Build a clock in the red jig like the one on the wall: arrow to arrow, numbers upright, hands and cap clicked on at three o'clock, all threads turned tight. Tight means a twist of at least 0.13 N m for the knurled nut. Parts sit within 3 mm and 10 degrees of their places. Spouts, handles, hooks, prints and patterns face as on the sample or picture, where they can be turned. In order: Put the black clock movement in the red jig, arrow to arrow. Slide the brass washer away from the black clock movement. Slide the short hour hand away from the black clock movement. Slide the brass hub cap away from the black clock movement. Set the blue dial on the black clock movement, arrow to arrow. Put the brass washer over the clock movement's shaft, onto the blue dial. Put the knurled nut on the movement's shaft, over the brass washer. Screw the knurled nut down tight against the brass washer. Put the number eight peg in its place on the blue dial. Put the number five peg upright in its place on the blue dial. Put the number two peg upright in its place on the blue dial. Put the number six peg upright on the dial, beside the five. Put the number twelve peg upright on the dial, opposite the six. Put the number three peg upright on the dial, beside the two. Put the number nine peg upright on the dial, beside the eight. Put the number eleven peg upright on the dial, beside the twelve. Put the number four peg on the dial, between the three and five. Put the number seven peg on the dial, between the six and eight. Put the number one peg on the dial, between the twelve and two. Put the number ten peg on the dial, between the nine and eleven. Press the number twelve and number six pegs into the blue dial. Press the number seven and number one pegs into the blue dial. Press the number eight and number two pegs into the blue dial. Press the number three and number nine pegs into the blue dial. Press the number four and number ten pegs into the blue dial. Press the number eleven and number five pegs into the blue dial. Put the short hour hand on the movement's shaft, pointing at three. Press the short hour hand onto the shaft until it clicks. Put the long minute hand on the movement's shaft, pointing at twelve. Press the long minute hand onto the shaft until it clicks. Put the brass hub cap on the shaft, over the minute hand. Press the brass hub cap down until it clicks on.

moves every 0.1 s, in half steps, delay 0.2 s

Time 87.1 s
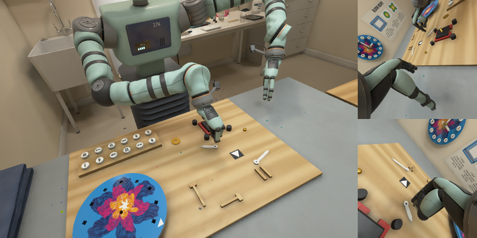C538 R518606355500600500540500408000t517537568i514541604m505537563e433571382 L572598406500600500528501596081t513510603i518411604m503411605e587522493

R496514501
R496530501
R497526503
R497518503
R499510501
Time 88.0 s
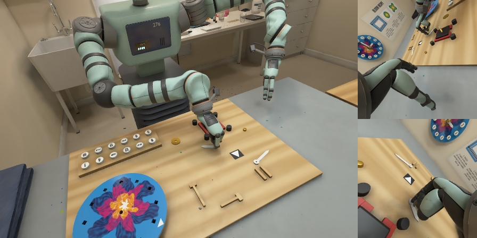C538 R518612355500600500540500408000t517537568i515540604m505537563e432573383 L572598406500600500528501596081t513510603i518411604m503411605e587522493

R474502472
R471502469i499503501e479492489
R471502469i499504502
R471502469
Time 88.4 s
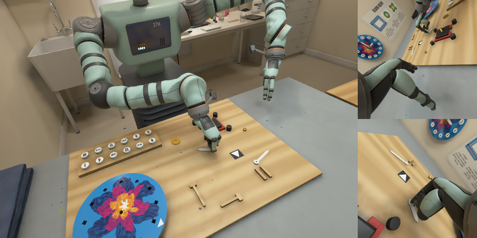C538 R514613351500600500540500408000t517537568i515538603m505537563e429573381 L572598406499600500528501596081t513510603i518411604m503411605e587522493

R472502474
R477502478
R482502484
R489500491i499506502
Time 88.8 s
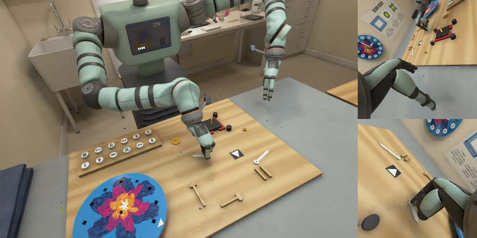C538 R508613344500600500540500408000t517537568i515537603m505537563e424572379 L572598406499600500528501596081t513510603i518411604m503411605e587522493

R494498497i499507502
R497488500i499507502
R497474500
R496460501i500502501
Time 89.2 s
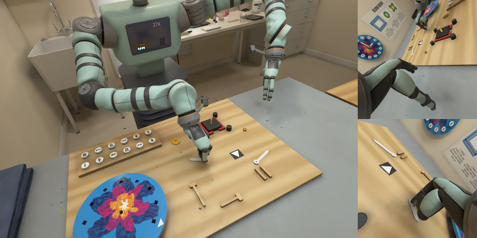C538 R507612342500600500540500408000t517537568i515539604m505537563e424571379 L572598406500600500528501596081t513510603i518411604m503411605e587522493

R497454503i500499500
R499458501i500499500
R497470500
R496484501
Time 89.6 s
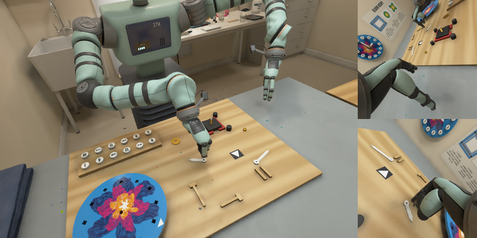C538 R507604342500600500540500408000t517537568i514541605m505537563e424568377 L572598406500600500528501596081t513510603i518411604m503411605e587522493

hold
hold
hold
R499496501 Lt515493502i501494498m500497500
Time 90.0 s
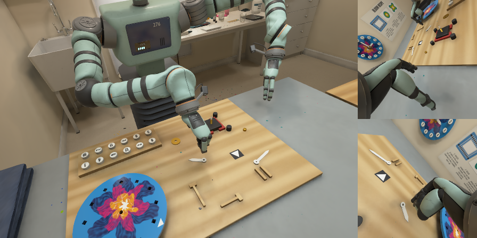C538 R507602342500600500540500408000t517537568i514540605m505537563e424567377 L572598406499600500528500596081t513510603i518411604m503411605e587522493

Lt540468497i502483491m500486497
Lt550442483i503476485m500477493
Lt532425466i504474480m500471487
Lt500431462m500478487
Lt485455474i502492491
